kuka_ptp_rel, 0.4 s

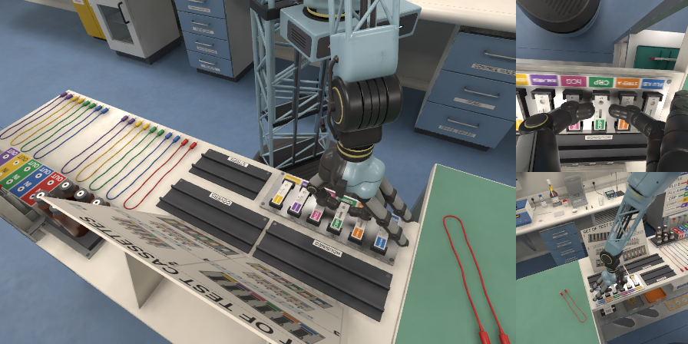R joints 42 37 16 121 -16 22 -52, 558 -254 25, 6 4 -100, 79 60 7, 21, tips 0 -23 158, 30 121 160, 0 21 160, -30 123 159. Torso joints 523. Camera 818 -538 565, -62 22 -75, 40 92 -5

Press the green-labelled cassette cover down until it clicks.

PTP_REL {A1 0.20, A2 -0.42, A3 0.29, A4 -0.13, A5 0.20, A6 0.58, A7 -0.14}
GRIP(20.4)
SET_thumb({thumb_x 0.0, thumb_y 1.2, thumb_z 0.0})
SET_index({index_x 0.0, index_y 0.9, index_z -0.9})
